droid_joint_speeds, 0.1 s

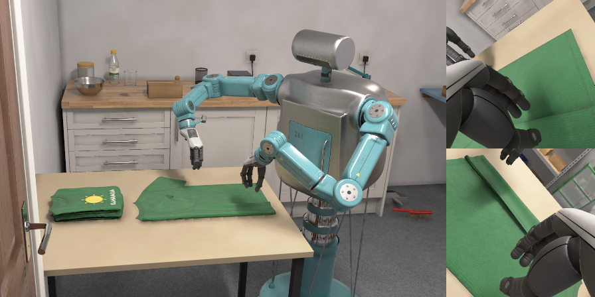R joints 59 79 -60 111 108 -57 -49, 422 -311 102, 0 1 -100, 34 94 1, 27, tips 15 26 125, 21 68 126, 4 68 126. L joints 52 12 -51 110 64 -89 -24, 376 -39 98, 1 1 -100, 12 99 1, 27, tips 15 -26 124, 21 -68 125, 4 -68 125. Torso joints 272. Base. Camera 1592 1107 856, -64 -69 -35, -75 66 5

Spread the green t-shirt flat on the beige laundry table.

[-0.11, -0.04, 0.03, -0.52, 0.19, -0.01, -0.39, 0.72, 0.000, 0.000, 0.000, 0.000, 0.000, 0.000, 0.000, 0.000, 0.000, -0.06, -0.32, -0.37, -0.03, -0.15, 0.01, -0.02, 0.72, 0.000, 0.000, 0.000, 0.000, 0.000, 0.000, 0.000, 0.000, 0.000, 0.001, 0.000, 0.000, 0.00]
